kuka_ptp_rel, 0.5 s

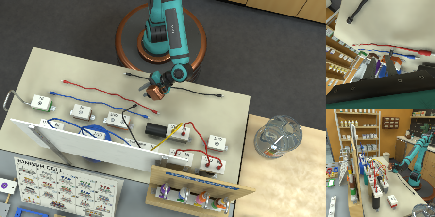R joints -37 -10 130 -57 71 67, 528 132 861, 51 -61 -61, 25 78 -58, 27. Base. Camera 1116 418 2494, -32 -10 -94, -43 90 5

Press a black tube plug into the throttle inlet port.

PTP_REL {A1 6.69, A2 1.94, A3 -4.27, A4 14.33, A5 -7.43, A6 -1.86}
GRIP(20.7)
